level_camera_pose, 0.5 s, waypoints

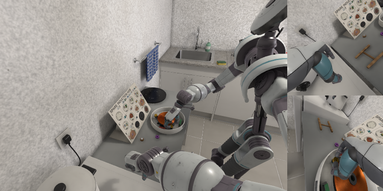R 174 874 856, 1 100 0, -89 1 -45, 8, tips 23 37 132, 26 76 135, 9 55 85. L -66 746 434, -1 100 0, 77 1 -63, 50, tips 21 -10 153, 21 -106 155, 8 -54 93. Base. Camera 1702, -2 56 83, 100 4 0
R543718464501600500411501455008t500500500i500500500m500500500 L483687358499600500577501437050t500500500i500500500m500500500 B500500500

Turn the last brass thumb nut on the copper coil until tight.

R544718464500600502417499556000t501505499i501494499m500501496 L483687358500600500577500436049m500500499 B499500500
